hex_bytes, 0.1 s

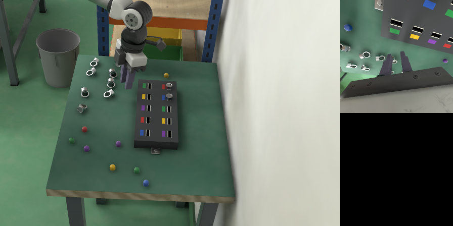R -61 845 1009, -12 99 -7, 48 -1 -88, 23. Camera 1701, 6 69 72, 100 -8 0

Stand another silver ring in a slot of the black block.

7C97B68287F573A7B4C9D
